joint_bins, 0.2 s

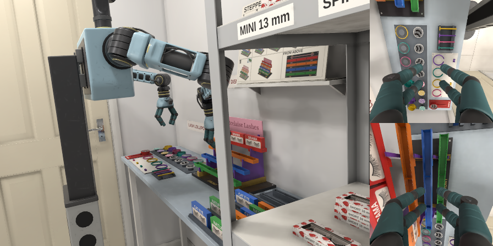R joints 66 33 -94 103 -124 74 74, 450 -86 175, 18 1 -98, -98 -1 -18, 21, tips 18 -19 130, 19 17 130, -19 17 130, -19 -18 130. L joints 75 78 -94 126 -104 76 -130, 369 295 244, 1 0 -100, -100 -1 -1, 32, tips 19 24 131, 19 -24 132, -19 -25 132, -19 24 131. Torso joints 901. Base. Camera -145 -1118 451, 39 91 -14, 91 -41 -9

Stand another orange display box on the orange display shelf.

124 156 128 136 133 118 112 40 128 128 127 128 127 128 128 128 128 128 129 128 128 128 128 128 128 128 128 72 128 128 128 128 128 128 128 128 128 128 128 128 128 128 128 128
